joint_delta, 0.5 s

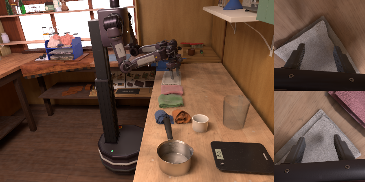R joints 7 0 -19 98 -2 -97 66, 491 -97 942, 13 0 -99, -70 -71 -9, 55. L joints 12 1 -22 93 20 -99 48, 507 116 941, 10 1 -99, 72 -69 7, 56. Torso joints 873. Base. Camera 406 -1594 1514, -13 90 -42, 99 11 -7

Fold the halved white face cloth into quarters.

R498506502504459519438503 L489516482522492492495500 B500500500
